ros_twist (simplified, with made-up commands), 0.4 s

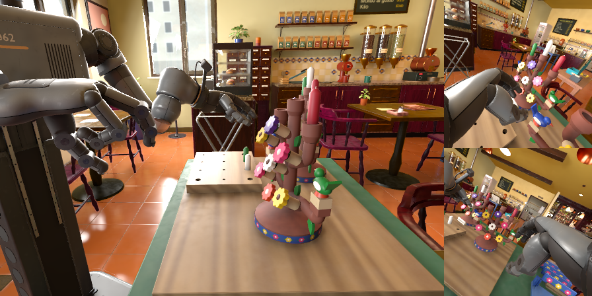R 568 -182 267, 28 45 -84, 72 49 50, 60, tips 17 9 123, 27 85 125, 6 85 125, -13 40 67. L 602 238 228, 79 10 -60, 11 -99 -3, 38, tips 17 -19 123, 26 -74 125, 6 -74 125, -13 -40 67. Base. Camera 825 -409 369, -41 86 -31, 91 42 -2

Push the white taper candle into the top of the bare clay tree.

right_twist: {linear: {x: 0.000, y: 0.000, z: 0.000}, angular: {x: 0.00, y: 0.00, z: 0.00}}
right_gripper: {position: 0.060}
right_thumb: {thumb_x: 0.000, thumb_y: 0.000, thumb_z: 0.000}
right_index: {index_x: 0.000, index_y: 0.000, index_z: 0.000}
right_middle: {middle_x: 0.000, middle_y: 0.000, middle_z: 0.000}
right_ring: {ring_x: 0.000, ring_y: 0.000, ring_z: 0.000}
left_twist: {linear: {x: -0.100, y: 0.105, z: -0.175}, angular: {x: 0.00, y: -0.02, z: 0.19}}
left_gripper: {position: 0.038}
left_thumb: {thumb_x: 0.000, thumb_y: 0.000, thumb_z: 0.000}
left_index: {index_x: 0.000, index_y: 0.000, index_z: 0.000}
left_middle: {middle_x: 0.000, middle_y: 0.000, middle_z: 0.000}
left_ring: {ring_x: 0.000, ring_y: 0.000, ring_z: 0.000}
cmd_vel: {linear: {x: 0.000, y: 0.000}, angular: {z: 0.000}}
